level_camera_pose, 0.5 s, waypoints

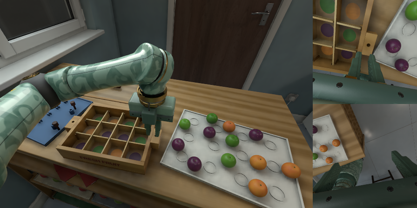R 530 153 125, 0 100 0, 90 0 -44, 110. L -10 355 285, 0 100 -1, 98 0 -20, 16. Base. Head 26 41. Camera 456, 0 66 75, 100 0 0
R633538281500600500590500456110 L498589321500600499598500480016 B500500500 E500500

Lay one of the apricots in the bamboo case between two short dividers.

L498589321500600499598499480016 B505393500
